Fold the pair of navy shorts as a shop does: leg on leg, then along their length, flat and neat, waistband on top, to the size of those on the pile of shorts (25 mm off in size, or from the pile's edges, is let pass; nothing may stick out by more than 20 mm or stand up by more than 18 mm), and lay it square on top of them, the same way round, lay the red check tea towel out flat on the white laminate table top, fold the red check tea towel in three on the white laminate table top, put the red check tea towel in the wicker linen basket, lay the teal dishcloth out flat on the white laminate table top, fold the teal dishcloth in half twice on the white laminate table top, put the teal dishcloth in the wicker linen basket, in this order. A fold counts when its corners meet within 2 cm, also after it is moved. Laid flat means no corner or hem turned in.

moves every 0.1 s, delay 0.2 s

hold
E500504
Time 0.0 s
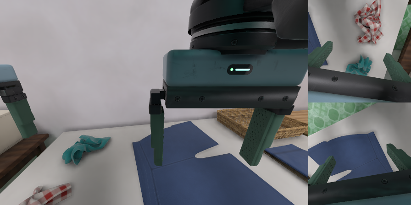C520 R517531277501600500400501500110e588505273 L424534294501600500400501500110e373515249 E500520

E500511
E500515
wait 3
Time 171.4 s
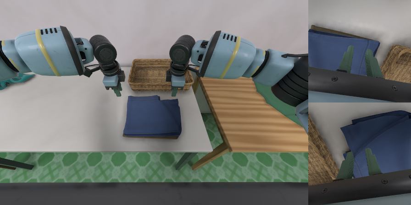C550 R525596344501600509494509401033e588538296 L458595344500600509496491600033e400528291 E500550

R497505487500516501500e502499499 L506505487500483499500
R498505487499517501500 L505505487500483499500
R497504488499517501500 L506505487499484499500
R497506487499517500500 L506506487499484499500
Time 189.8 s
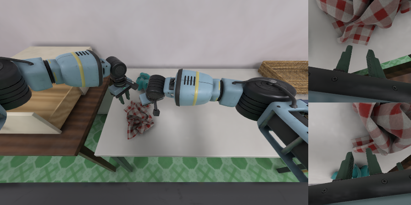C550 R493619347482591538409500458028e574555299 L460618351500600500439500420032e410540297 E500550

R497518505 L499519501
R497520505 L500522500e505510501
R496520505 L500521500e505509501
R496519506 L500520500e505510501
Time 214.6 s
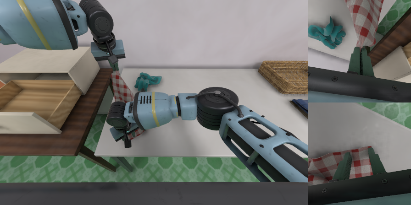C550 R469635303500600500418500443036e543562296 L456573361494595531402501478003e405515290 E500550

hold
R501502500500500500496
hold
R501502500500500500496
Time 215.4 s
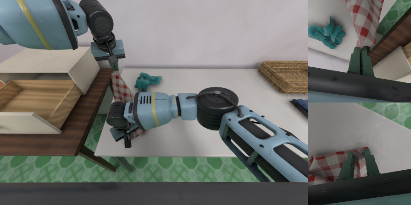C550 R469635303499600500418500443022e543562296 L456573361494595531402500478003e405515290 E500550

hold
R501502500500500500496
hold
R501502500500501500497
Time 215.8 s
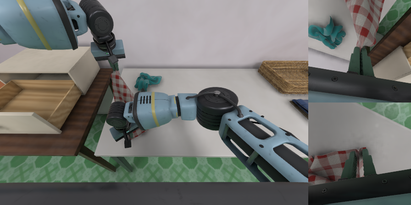C550 R469635303500600500418500443014e543562296 L456573361494595531402500478003e405515290 E500550

hold
R500502500500500500497
hold
hold
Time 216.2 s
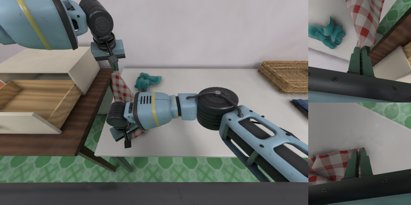C550 R469635303500600500418500443006e543562296 L456573361494595531402501478003e405515290 E500550

hold
R504497499500500499497 L501499502500499501500
R507490498500501499500e507491503 L502497503501499501500
R510480497e512486505 L504494505502499501500
R513474495499501500500e516482507 L506492506502499500500
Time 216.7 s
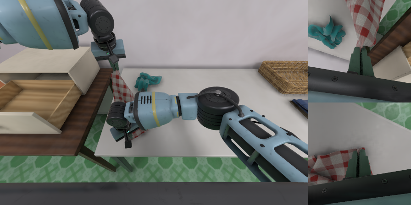C550 R470635303500600500418500443002e544561296 L456572361493595531403500478003e406515291 E500550

R515472493499502500500e517482507 L506492506502498500500
R515472494500502500500e517485505 L506492507503498501500
R514472495500502500500e516485504 L506491507503498501500
R514473494 L507492507503499501500
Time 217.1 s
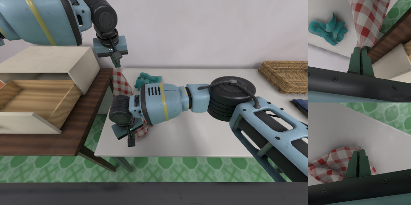C550 R476623300500600500416500445002e550555298 L459569364492594533403500475003e409514291 E500550

R514473494500501500500 L507493507503499501500
R514472495500501500500 L507492507503498501500
R515473495500502499500 L508492506502498500500
R516473495 L508493506502499500500
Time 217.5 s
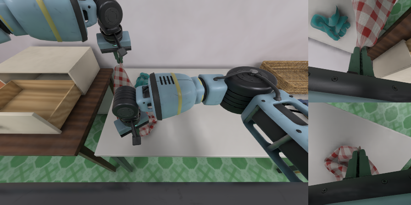C550 R482611298499600501415500447002e557548300 L461566367489592537404500473003e413512292 E500550

R517473496499501500500 L508494506503499501500
R517474497499502500500 L509495505503498501500
R518474497e517482499 L510495505503498501500
R518475498500502500500 L510495505503498501500
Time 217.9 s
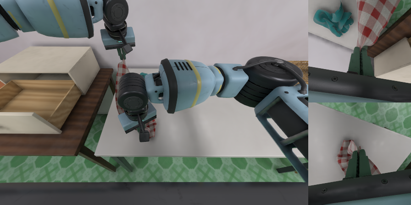C550 R489600296500600500414500448002e564542300 L465563370488591540404500471003e417511293 E500550

R519475499500502500500 L509496505503497501500
R520475499500502500500 L510496504503497501500e514495501
R519475499500502500500 L511497504503498501500
R519475500500502499500 L512496504503498501500
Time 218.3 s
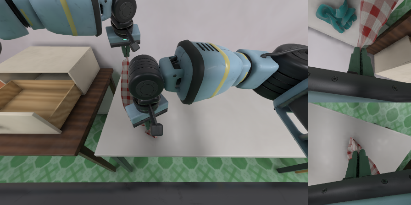C550 R497589295500600500413500451002e573535300 L469561372485589544405500468003e422510294 E500550

R520476500499502499500 L512497504503498501500
R520475500500502500500 L512496504503497501500
R520475500500502500500 L512496504503497501500
R520475499 L512496504503498501500
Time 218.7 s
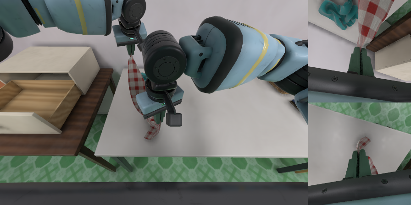C550 R504579295500600500412500453002e581530298 L474560373483587547406500465003e428510294 E500550

R520476499500502500500 L512497504503498501500
R520475500500502500500 L512496504503498501500
R519475500499502500500 L512496504503498501500
R519476500e516486490 L511497504503498501500
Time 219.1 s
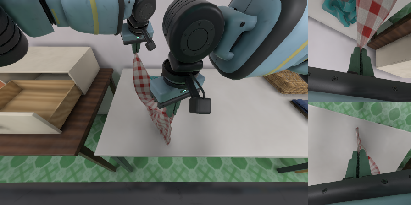C550 R513568295500600500410500456002e589525294 L479558375480584549408500462003e435510295 E500550

R515481500500502499500 L509498503502498501500
R511486500 L507498502
R506493500 L503499502501499500500
hold
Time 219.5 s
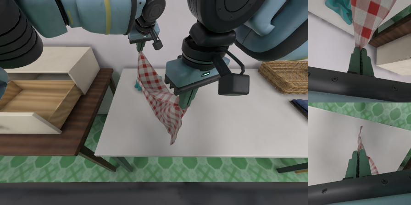C550 R521558295500600500409500458002e595520290 L484557377477582552409500459003e441510295 E500550

L500500500
hold
hold
hold
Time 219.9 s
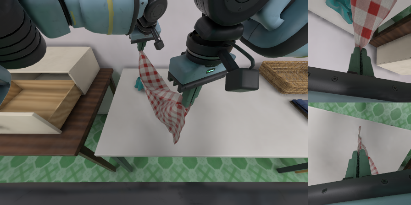C550 R522557295500600500409500458002e597519290 L485557377476582552409501458003e442511295 E500550

hold
hold
hold
hold
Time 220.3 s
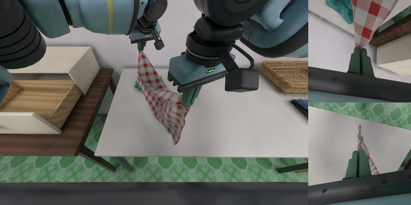C550 R522557295500600500409500458002e597519290 L485557377476582552409501458003e442511295 E500550

hold
hold
hold
hold
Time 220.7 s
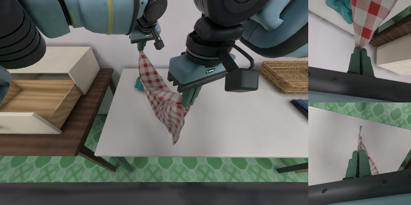C550 R522557295500600500409500458002e597519290 L485557377476582552409501458003e442511295 E500550

hold
hold
hold
hold
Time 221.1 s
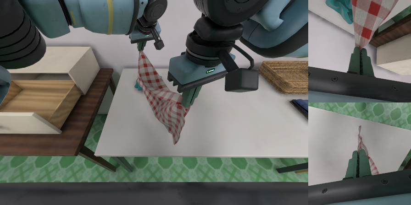C550 R522557295500600500409500458002e597519290 L485557377476582552409501458003e442511295 E500550

hold
hold
hold
hold
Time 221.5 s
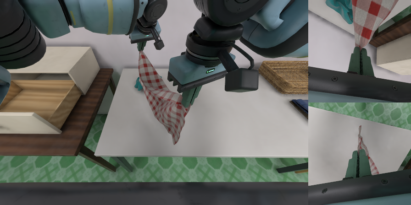C550 R522557295500600500409500458002e597519290 L485557377476582552409501458003e442511295 E500550

hold
hold
hold
hold
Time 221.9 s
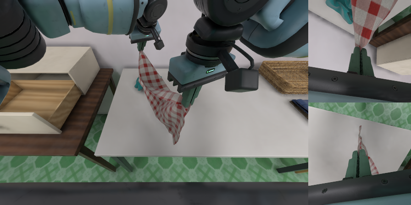C550 R522557295500600500409500458002e597519290 L485557377476582552409501458003e442511295 E500550

hold
hold
hold
hold
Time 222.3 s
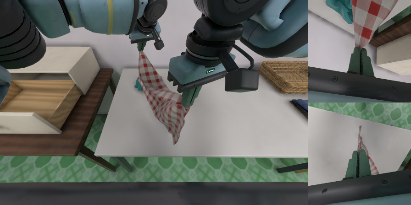C550 R522557295500600500409500458002e597519290 L485557377476582552409501458003e442511295 E500550

hold
R500500499 L499500502
L498500503500500501500
R501501498 L498501505501500501500
R502501498 L498501506502500501500
R501502497 L497502506
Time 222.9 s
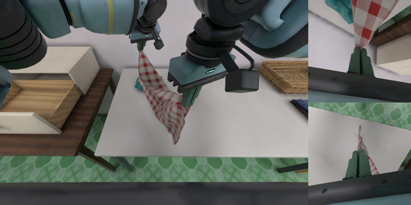C550 R522557295500600500409500458002e597519290 L484557378476582552409500458003e442511295 E500550

R501502497 L497501506502500501500
R501501497 L496501507
R501501498 L497501507502500501500
R501501498 L498501505
